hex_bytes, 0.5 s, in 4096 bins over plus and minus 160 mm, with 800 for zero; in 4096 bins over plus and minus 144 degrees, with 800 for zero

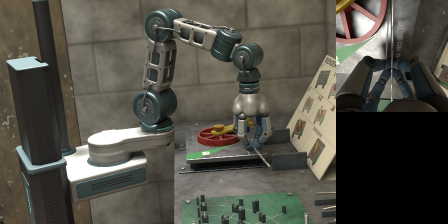R 207 504 1369, 0 100 -3, 76 -2 -65, 10, tips 0 -15 157, 14 0 157, 0 14 157, -15 0 157. Base. Camera 572, -2 27 96, 100 9 0

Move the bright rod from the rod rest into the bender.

7F777280280A803834FFF8008008008008008008008078128107F37FE800800800
